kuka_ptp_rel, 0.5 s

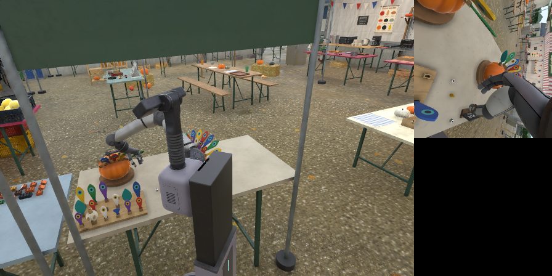R joints 134 22 34 87 -55 -101 110, 448 -184 227, -50 13 -86, 5 -98 -17, 35, tips 13 16 104, 20 63 105, 6 63 106, -8 34 55. Torso joints 765. Base. Camera -431 710 936, 39 -81 -43, -91 -41 -5

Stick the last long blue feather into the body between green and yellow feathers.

PTP_REL {A1 1.87, A2 -14.38, A3 2.74, A4 8.91, A5 -6.93, A6 3.90, A7 -10.29}
GRIP(34.6)
